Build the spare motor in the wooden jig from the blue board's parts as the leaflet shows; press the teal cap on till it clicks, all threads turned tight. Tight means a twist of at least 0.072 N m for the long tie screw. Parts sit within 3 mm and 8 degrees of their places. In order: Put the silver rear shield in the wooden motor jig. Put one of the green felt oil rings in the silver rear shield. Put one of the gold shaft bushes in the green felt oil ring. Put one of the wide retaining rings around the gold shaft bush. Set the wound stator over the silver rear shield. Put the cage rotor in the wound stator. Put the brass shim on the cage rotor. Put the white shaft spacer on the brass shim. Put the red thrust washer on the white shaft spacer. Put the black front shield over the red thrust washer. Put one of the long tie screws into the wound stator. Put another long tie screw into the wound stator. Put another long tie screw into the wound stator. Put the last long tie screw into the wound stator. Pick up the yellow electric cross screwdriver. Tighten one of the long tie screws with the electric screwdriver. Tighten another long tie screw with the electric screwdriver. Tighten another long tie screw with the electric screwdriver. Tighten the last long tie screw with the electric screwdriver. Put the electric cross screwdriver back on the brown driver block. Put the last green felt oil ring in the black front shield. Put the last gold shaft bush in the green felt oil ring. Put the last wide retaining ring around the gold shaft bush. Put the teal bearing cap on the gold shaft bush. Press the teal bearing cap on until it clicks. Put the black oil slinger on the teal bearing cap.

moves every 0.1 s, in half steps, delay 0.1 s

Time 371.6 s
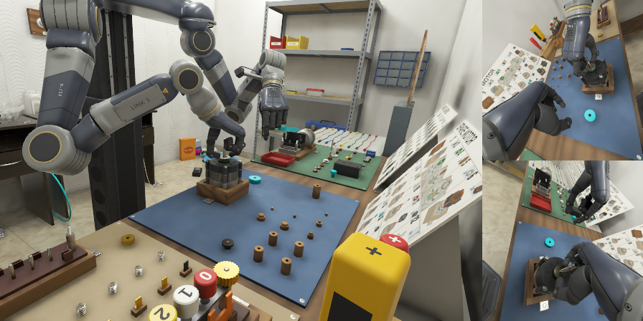C519 R489557422498600504588500547014t517525607i518566608m506544566r490541559l479541553e407546382 L517545450499600500495500600012t515472624i515434625m507457574r490460566l479461559e494539532

R497504499
hold
R500502500
R500500500
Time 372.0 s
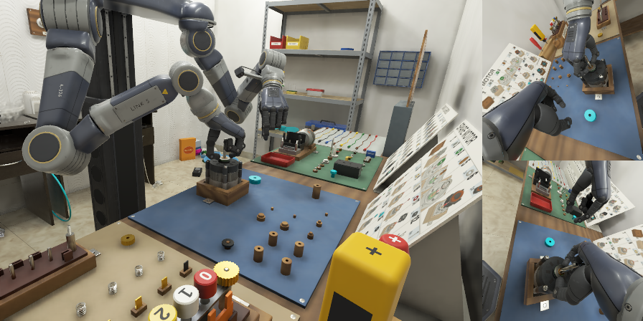C519 R489558422498600504588500547014t517525607i518566608m506544566r490541559l479541553e406546382 L517545450499600500495500600012t515472624i515434625m507457574r490460566l479461559e494539532

hold
R498500501
R497500502
hold
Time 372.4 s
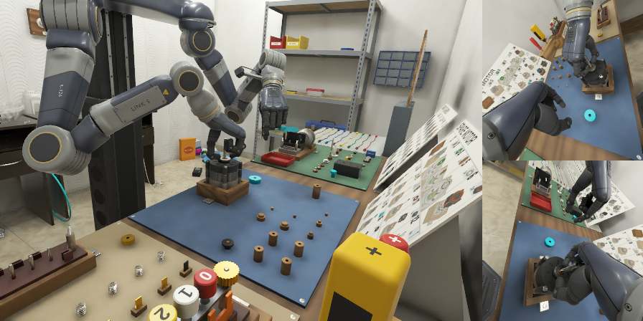C519 R489558422498600503588500547014t517525608i518566608m506544566r490541559l479541553e406546382 L517545450499600500495500600012t515472624i515434625m507457574r490460566l479461559e494539532

R496498501
R496500498
hold
hold
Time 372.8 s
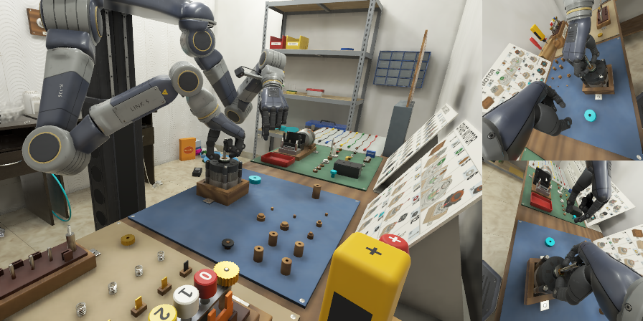C519 R489558422498600503588500547014t517525607i518566608m506544566r490541559l479541553e406546383 L517545450499600500495500600012t515472624i515434625m507457574r490460566l479461559e494539532

hold
hold
R498500501
hold
hold
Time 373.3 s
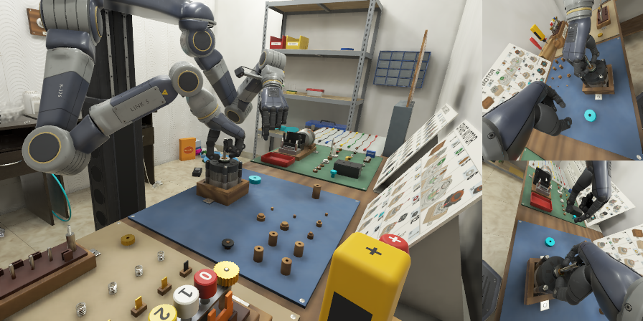C519 R489558422498600503588500547014t517525607i518566608m506544566r490541559l479541553e406546383 L517545450499600500495500600012t515472624i515434625m507457574r490460566l479461559e494539532

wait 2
Lt500501500i500498501m499500501
Lt499509501i500489502m499499510
Lt499523502i501476502m498485535
Lt500532500i504469499m498463547
Lt501530497i507475497m499443536
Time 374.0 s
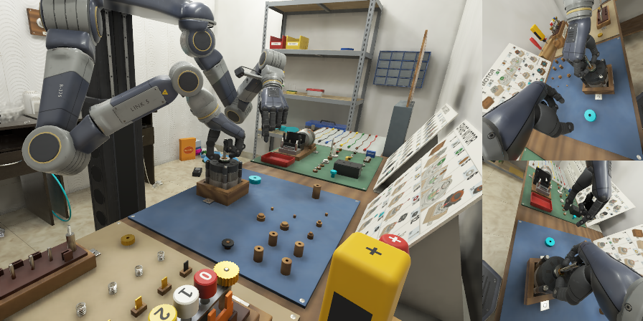C519 R489558422498600503588500547014t517525607i518566608m506544566r490541559l479541553e406546382 L517545450499600500495500600041t514489627i516414628m505450601r490460566l479461559e494539532

Li507486497m502458515
Lm502474501
Lm502489499
hold
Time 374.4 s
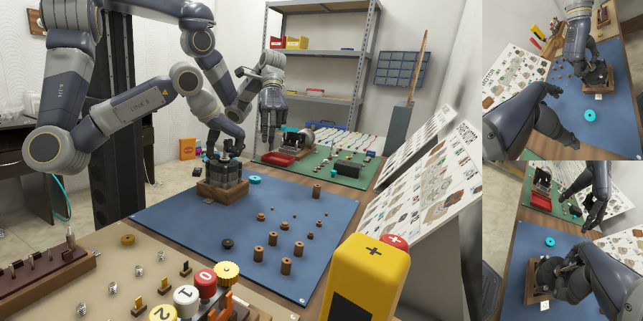C519 R489558422498600503588500547014t517525607i518566608m506544566r490541559l479541553e406546382 L517545450499600500495500600096t515512623i524395625m506397626r490460566l479461559e494539532

Rt499501499i500497499 Lt500492501i500508501m500511500
Rt501500500i500499500 Lt500488501i500512501m500512500
Rt500498500i500502500 Lt500486501i500512500m500512500
Rt500497500i500503500 Lt500487500i500510500m500512500
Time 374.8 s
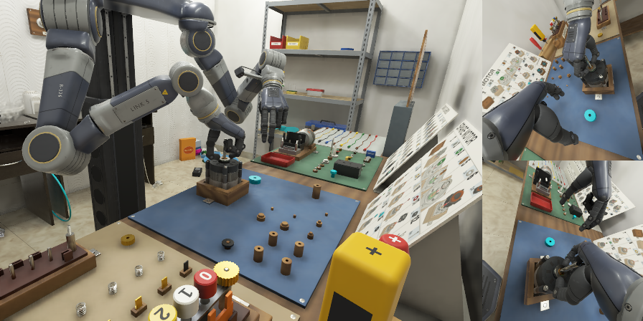C519 R489558422498600503588500547014t518525607i517566608m506544566r490541559l479541553e406546383 L517545450499600500495500600082t515502624i524405626m506405625r490460566l479461559e494539532

Rt499495500i499506500m500500501r500500501l500500501 Lt500487500i500511500m500512500
Rt499496499i499507499m500500504r500500502 Lt500496500i500502500m500501500
Ri499505499m500500506l500500503 Lt500488499i500506499m500504499r500500499l500500499
Ri500502500m500500505r500500502l500500502 Lt500496500i500504500m500504500r500500501l500500501
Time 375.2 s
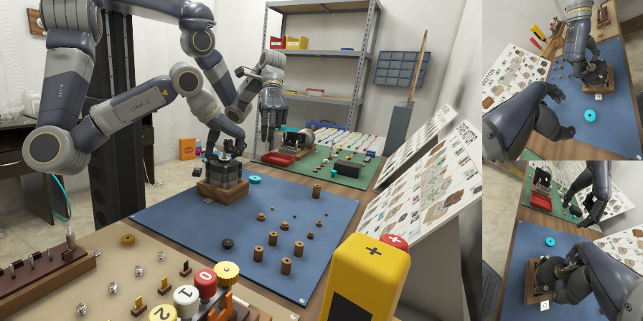C519 R489558422498600503588500547023t517520607i517573608m506544569r490541561l478541554e406546383 L517545450499600500495500600061t515490624i524414626m506414625r490460566l479461559e494539532

Rm500500503r500500502l501498503 Lt500491499i500505500m500507499r500500499l500500499
Rt500501500m500500502r500500502l501498503 Lt500502500m500502500r500500501l500500501
Rr500500502l501499503
Rr500500502
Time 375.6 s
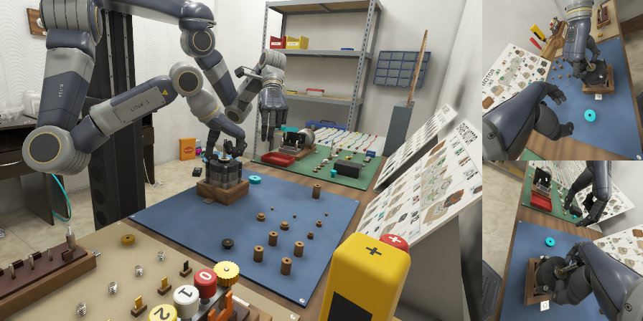C519 R489558422498600503588500547024t516520606i517574608m506544574r490541563l479539558e406546383 L517545450499600500495500600049t515484624i524420625m506420625r490460566l478461559e494539532

hold
Rr500499501
Rr500499501
hold
R498492501 L496506501500502500500
R498476501e517486479 L492518498502506499500
R498456501 L488534496502510499500
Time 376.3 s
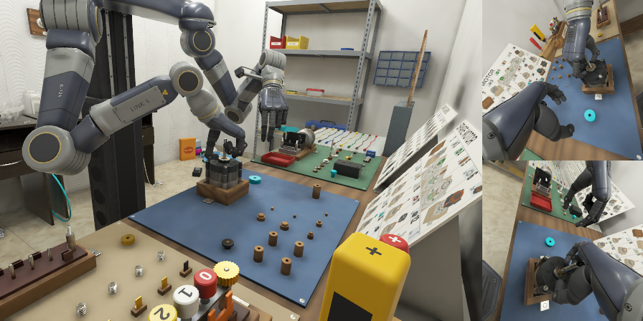C519 R489558422498600503588500547023t516521606i517574608m506544574r490540566l479539560e406546382 L516545450499600500495500600051t515486624i524420625m506420625r490460566l478461560e493539532

R498436501 L484550494503514501500
R493430486 L481564494503518501500
R483438458497502499500 L481574494504520499500
R474458431497506499500 L485572496504520499500
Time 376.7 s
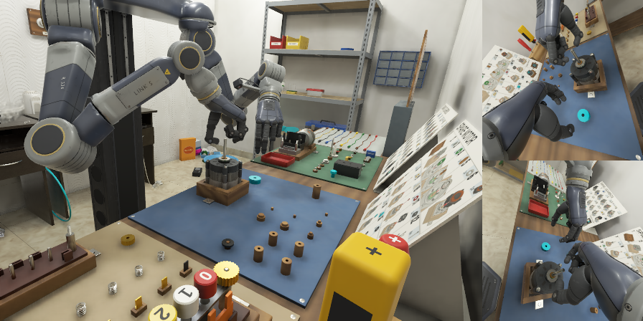C519 R489546421499600503588500547023t516521606i517574608m506544574r490540566l479539560e413540375 L513556449499600502506498600051t515486624i524420625m506420625r490460566l478461560e487543531

R467478411499506498500 L488562496503518498500
R464496403499506498500e439502493 L492546498502514499500e490504502
R466506405497506499500 L494530499502508499500e498500504
R471510416498506501500 L498516501502504499500
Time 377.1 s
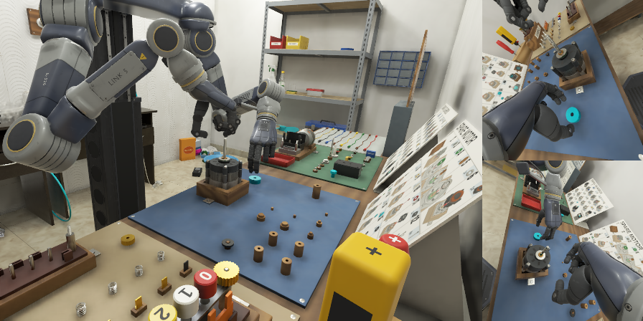C519 R483540403500600502590499543023t516521606i517574608m506544574r490540566l479539560e405539372 L511570448500600505519495598051t515486624i524420625m506420625r490460566l478461560e482546531

R475512429498504501500 L498506501
R480516450497504499500
R488516472
R494512487
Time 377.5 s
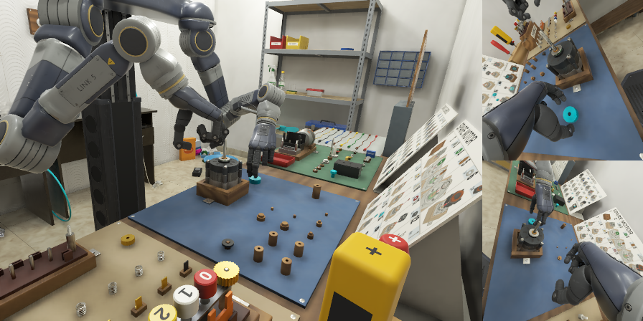C519 R477543387500600501592499540023t516521606i517574608m506544574r490540566l479539560e396541374 L511572448501600506521494598051t515486624i524420625m506420625r490460566l478461560e482546531

hold
hold
hold
hold
hold
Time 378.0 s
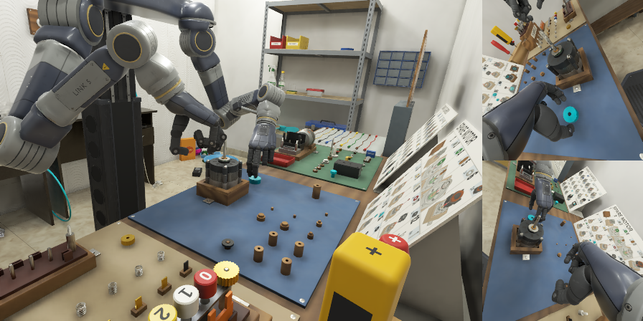C519 R477545385500600500592500540023t516521606i517574608m506544574r490540566l479539560e395541375 L511572448501600506521494598051t515486624i524420625m506420625r490460566l478461560e482546531

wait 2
L499514503
L501526502
L501530502
L498526501
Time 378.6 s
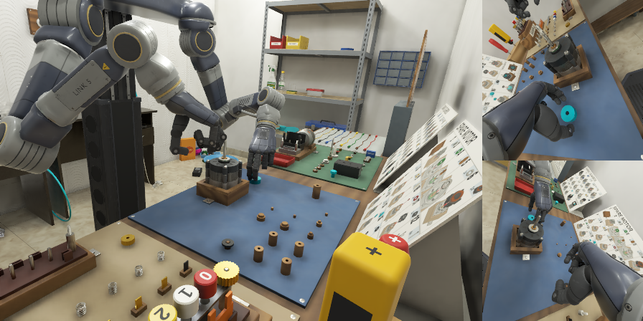C519 R477545385500600500592500540023t516521606i517574608m506544574r490540566l479539560e395541375 L511575448501600506521494598051t515486624i524420625m506420625r490460566l478461560e480547531

L498514501
hold
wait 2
Lt500495500i500505500m500505500
hold
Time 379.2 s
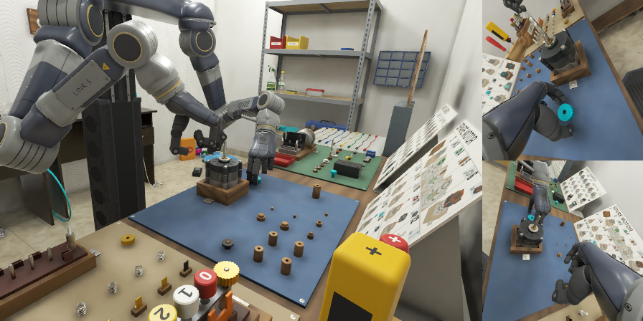C519 R477545385500600500592500540023t516521606i517574608m506544574r490540566l479539560e395541375 L511578448501600506521494598051t515486624i524420625m506420625r490460566l478461560e478547531

Li500505500m500505500
Lt500497500i500505500m500504500
Lt500497500i500505500m500504500
Lt500497500i500505500m500504500
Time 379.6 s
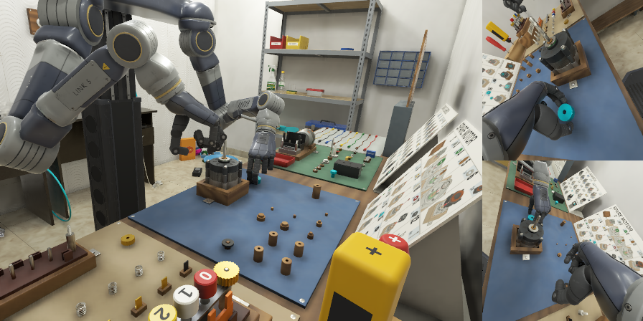C519 R477545385500600500592500540023t516521606i517574608m506544574r490540566l479539560e395541375 L511578448501600506521494598040t515481624i524427625m506426625r490460566l478461560e478547531

Lt500497500i500505500m500504500
Lt500496500i500505500m500504500
Lt500501500i500501500m500504500
Lt500496499i500502499m500501499r500500499l500500499
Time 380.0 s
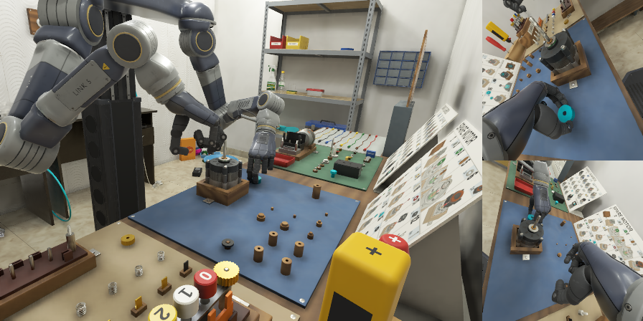C519 R477545385500600500592500540023t516521606i517574608m506544574r490540566l479539560e395541375 L511578448501600506521494598033t515479624i524432626m506431625r490460566l478461560e478547531

Lt501487497i499506498m500504498r500500497l501500498
Lt501478495i499510497m500507497l501500497
L498496501t501479495m500509497r500500497
L498490501t501479495i499511497m499510497r500500497l501500497
